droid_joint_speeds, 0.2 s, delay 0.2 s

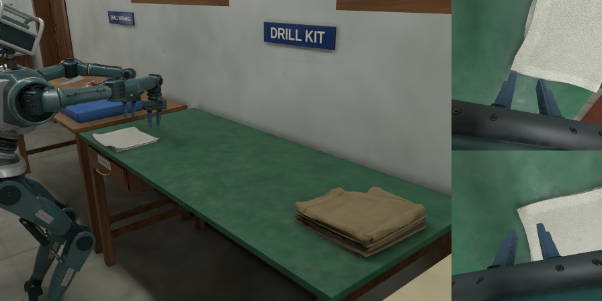R joints 90 7 -98 44 -81 91 -59, 589 -89 881, -11 -1 -99, -99 -9 11, 33. L joints 94 22 -102 63 103 -86 -41, 560 143 882, -11 -2 -99, -98 -15 11, 34. Torso joints 336. Base. Camera -282 -2037 1519, 51 78 -35, 83 -56 -4

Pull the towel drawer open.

[0.10, 0.06, 0.00, 0.19, -0.04, -0.01, 0.13, 0.70, 0.09, 0.07, 0.04, 0.17, -0.06, 0.01, 0.10, 0.69, 0.000, 0.000, 0.000, 0.00]
